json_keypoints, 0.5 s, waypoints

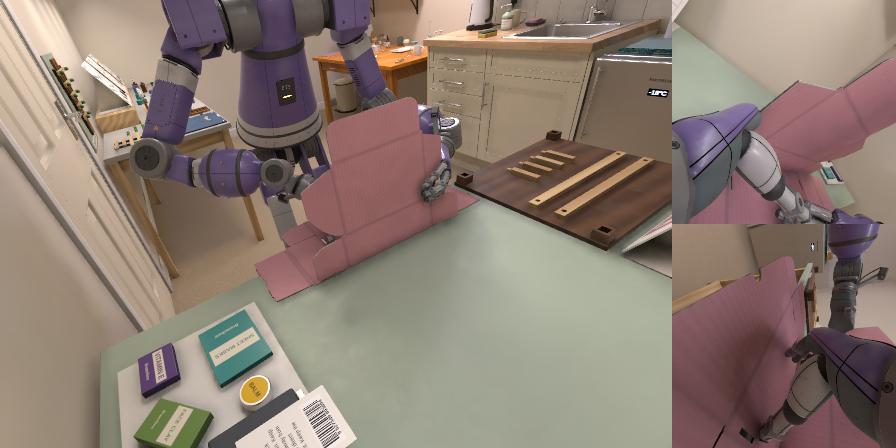R 414 -21 795, 74 4 -67, -3 100 2, 96, tips 15 -8 123, 22 107 124, 4 107 125, -13 107 122. L 438 129 891, -3 -99 -16, -100 2 4, 96, tips 15 12 123, 22 -107 124, 4 -106 125, -13 -107 121. Base. Camera 1016 -284 1261, -78 29 -56, 43 89 -14
{"right": {"points": [325.1, -25.8, 876.0, 415.4, -79.1, 793.7, 411.7, 36.8, 796.4], "thumb": [15.1, -8.5, 123.3], "index": [21.6, 107.0, 123.7], "middle": [4.3, 106.9, 124.9], "ring": [-12.6, 106.7, 121.9]}, "left": {"points": [441.5, 247.0, 910.9, 380.3, 129.9, 893.6, 496.2, 127.4, 889.3], "thumb": [14.9, 12.2, 122.7], "index": [21.7, -107.0, 123.7], "middle": [4.0, -106.1, 124.8], "ring": [-12.9, -107.3, 121.0]}, "base": [0.0, 0.0, 0.000]}

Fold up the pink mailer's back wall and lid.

{"right": {"points": [324.9, -24.2, 869.5, 414.6, -79.1, 787.6, 410.6, 36.9, 787.7], "thumb": [19.1, -7.5, 123.3], "index": [30.2, 111.2, 120.9], "middle": [3.7, 106.1, 125.3]}, "left": {"points": [394.2, 244.4, 885.7, 335.8, 135.9, 835.0, 444.5, 121.8, 871.9], "index": [20.3, -105.4, 124.7], "ring": [-12.0, -107.1, 121.3]}, "base": [-0.1, 0.0, 0.000]}
